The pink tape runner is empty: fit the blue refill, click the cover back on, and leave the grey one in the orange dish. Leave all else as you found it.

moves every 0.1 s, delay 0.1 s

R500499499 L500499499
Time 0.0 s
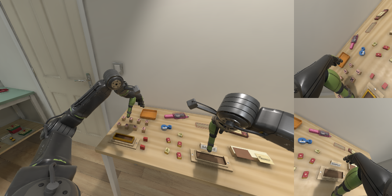C528 R569582323500600500559500581096t515488623i521606624m504606625r487607622l472604602e608548249 L489580369499600500442500419096t515512623i521394624m504394625r487393622l472396602e418576326

B504501504
B514503516
L501499500 B527506531
B539508545
B547511554
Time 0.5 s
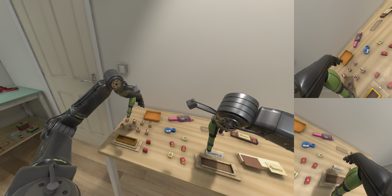C528 R569582324500600500559499581096t515488623i521606624m504606625r487607622l472604602e608548248 L489579369499600501442500419096t515512623i521394624m504394625r487393622l472396602e420576328

R502501502 B551512558
B551512557
B546511553
B537509543
B526506531
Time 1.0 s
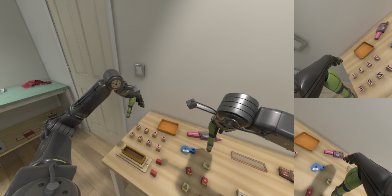C528 R568583322500600499559501581096t515488623i521606624m504606625r487607622l472604602e607548245 L489580368499600500442499419096t515512623i521394624m504394625r487393622l472396602e418576325

B512503515
hold
hold
hold
hold
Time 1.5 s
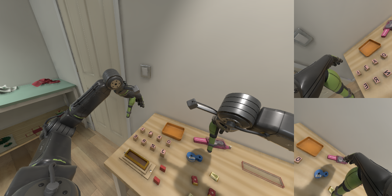C528 R569582322500600500559500581096t515488623i521606624m504606625r487607622l472604602e609548249 L489579368499600500442500419096t515512623i521394624m504394625r487393622l472396602e418576326

hold
hold
hold
hold
hold
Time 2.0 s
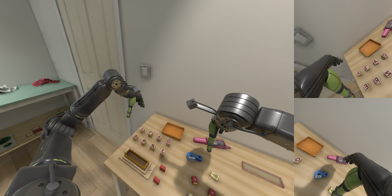C528 R569582323500600500559500581096t515488623i521606624m504606625r487607622l472604602e608548249 L489580369499600500442499419096t515512623i521394624m504394625r487393622l472396602e418576326

hold
hold
Ri501500500r500487501l500497502
Ri502500500m501500500r500460494l502476507
Ri502500500m502500500r502439468l506444494
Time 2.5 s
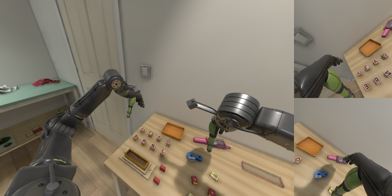C528 R569582323500600500559500581096t515488623i521606624m504606625r487604622l472604603e608548249 L489580369499600500442499419096t515512623i521394624m504394625r487393622l472396602e418576326

Rm502500500r503449451l507439465
Rr502476453l504462454
Rr501495474l501490464
Rl500501488
Rl501500498
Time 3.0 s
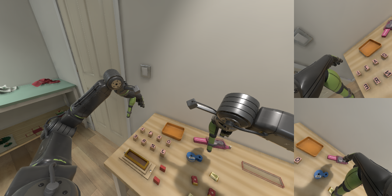C528 R569582323500600500559500581096t515488623i523606624m506606625r490540569l478538565e608548249 L489580369499600500442499419096t515512623i521394624m504394625r487393622l472396602e418576326

Rr500500499l501500498 Lt509495502i500496498m500499500
Rl501500498 Lt540471500i501488494m500489498r500496499l500499499
Lt559440485i504472483m500473493r498485494l497496497
Rl500501499 Lt548416465i505464474m500465486r497476489l493488491
Lt506412453i505471476m500470483r496474484l489482485
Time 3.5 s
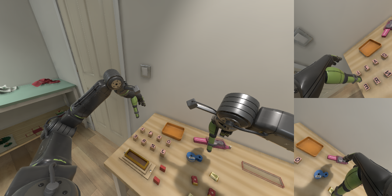C528 R569582323500600500559500581096t515488623i523606624m506606625r490540566l479538561e608548249 L489580369499600500442499419088t554486623i522384620m504381624r487388620l472396603e418576326

Lt482439464i502487487m500484488r497482487l491484485
Lt483473483i501497496m501491492l494490488
Lt490493497i498505505m500499499r499496496l498497496
Lt496508507i493527520m499524514r500512509l499500500
Lt490522513i490558526m500578513r503555518l503529517
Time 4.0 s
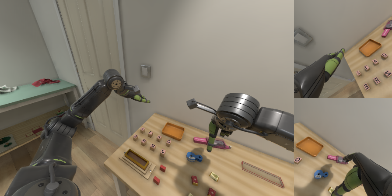C528 R569582323500600500559500581096t515488623i523606624m506606625r490540566l479539560e608548249 L489580369499600500442499419029t561400575i526361603m504350606r483361603l461378587e418576326

Lt481536511i493573518m502599477r506591492l512568508
Lt469544499i498562504m503574457r506582454l516578478
Lt473536495m502530460r504544450l512552459
Lt483522494i501514497l507517466
Lt492509497i501506498m500502493l503502487
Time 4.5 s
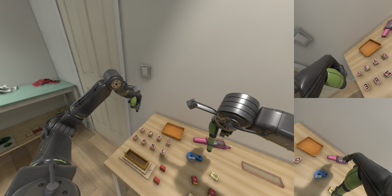C528 R569582323500600500559500581096t515488623i523606624m506606625r490540566l479539560e608548249 L489580369499600500442499419000t528450585i517447626m506456580r490461573l476462569e418576326

Lm500500495r500499495l501500495
L502499499t497502498i500502500l500499497
L507502502501500499500i500501500
L516506506502500497500i499500500e506504503
L526510509503501496500e510506505
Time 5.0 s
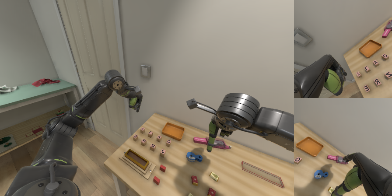C528 R569582323500600500559500581096t515488623i523606624m506606625r490540566l479539560e608548250 L491580369500600501442500419000t521456581i517452625m506456574r490460566l478461560e419577327

L536513511504502495500e516506508
L546516512505503494500e519507509
L554519511507504493500e524508510
L561521508509505493500e527509510
L567521503510508493500e529509510
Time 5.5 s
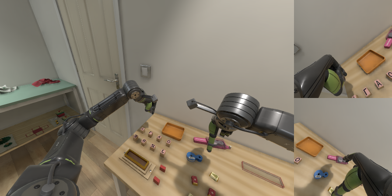C528 R569582323500600500559500581096t515488623i523606624m506606625r490540566l479539560e608548249 L515590376511599509438514423000t521456581i517452624m506456574r490460566l478461560e429580331

L571521497511510492500e532506510
L572520489512512493500e533505509
L571519481513514493500e535502508
L567518475513516494500e532502506
L561517470513517494500e531501504
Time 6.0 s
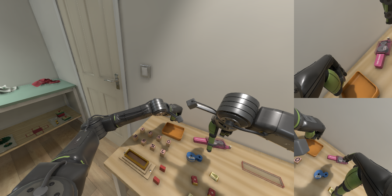C528 R569582323500600500559500581096t515488623i523606624m506606625r490540566l479539560e608548249 L550600373525594524427534440000t521456581i517452624m506456574r490460566l478461560e447582336

L553515468511517495500e528499503
L544513467510516496500e525499502
L534512470508514498500e521498502
L525509476506511498500e516498501
L516506483504508499500e511499500
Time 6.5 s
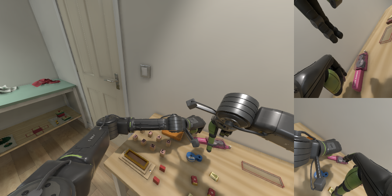C528 R568582323500600500559500581096t515488623i523606624m506606625r490540566l479539560e608548250 L578609356540586532416549474000t521456581i517452624m506456574r490460566l478461560e461582338

L507502491e505499500
L502500496e502500500
Le501500500
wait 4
L500498499
hold
L500498498
hold
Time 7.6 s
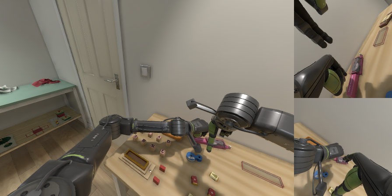C528 R568582323500600500559500581096t515488623i523606624m506606625r490540566l479539560e608548250 L581611353542585532416550479000t521456581i517452624m506456574r490460566l478461560e464582338

hold
R507503506500497500500t500504501i501494501m500495500 L498507499500501500500
R516508514500493500500t500512501i501485501m500488500 L497515498
R526514522500490500500t500511501i500486501m500488500 L498519499500501500500
R532517529501487500500t500513500i500489500m500488500 L500517499
R537519533501485500500t500505500i500496500m500495500 L500513499
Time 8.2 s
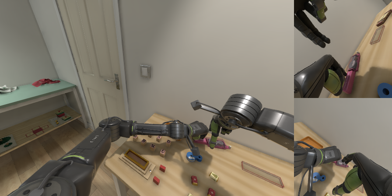C528 R575586329500600499552501586081t515498624i524592626m506596625r490540566l479539560e610551248 L581616353543585531415550480000t521456581i517452624m506456574r490460566l478461560e463585337

R538520534501485500500t500506500i500497500m500495500 L499512498
R537520533501486500500t500505500 L500513499500500501500i500501500
R532520530501487500500t500516500i499493500m500493499r500501498l500500498
R524524522501490500500t500506500i500498500m500497500r500500499l500500499
R515527514501494500500t500497500i500501500m500499500r500500501
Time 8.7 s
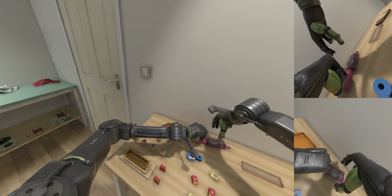C528 R594596347500600500527500596062t515509624i524586626m506587625r490540566l479539560e609559251 L581617353545584532416552482000t521456581i517451625m506456574r490460566l478461560e463587337

R507526506500497500500m500502501r500500501 Li500502499
R502522502m500501500l501500501 Li500503499
R501516500 Li501503499
R500510500501500500500 Li500502499
R500504499 Li501503499
